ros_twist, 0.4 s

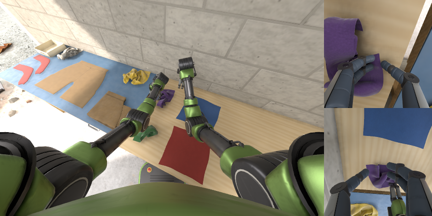R 698 -150 160, 0 0 -100, -97 24 0, 39, tips 0 -28 145, 12 28 147, -12 28 147. L 683 52 17, -2 -6 -100, 34 94 -7, 14, tips 0 15 144, 12 -16 146, -12 -16 147. Base. Head 0 58. Camera 103 -1 771, 53 0 -85, 0 -100 0

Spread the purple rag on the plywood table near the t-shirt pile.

right_twist: {linear: {x: 0.001, y: 0.000, z: -0.001}, angular: {x: 0.00, y: 0.00, z: 0.00}}
right_gripper: {position: 0.039}
right_thumb: {thumb_x: 0.000, thumb_y: 0.000, thumb_z: 0.000}
right_index: {index_x: 0.000, index_y: 0.000, index_z: 0.000}
right_middle: {middle_x: 0.000, middle_y: 0.000, middle_z: 0.000}
left_twist: {linear: {x: 0.001, y: 0.000, z: -0.001}, angular: {x: 0.00, y: 0.00, z: 0.00}}
left_gripper: {position: 0.010}
left_thumb: {thumb_x: 0.000, thumb_y: 0.009, thumb_z: 0.006}
left_index: {index_x: 0.000, index_y: -0.007, index_z: 0.004}
left_middle: {middle_x: 0.000, middle_y: -0.007, middle_z: 0.003}
cmd_vel: {linear: {x: 0.000, y: 0.000}, angular: {z: 0.000}}
head: {pan: 0.00, tilt: 0.00}
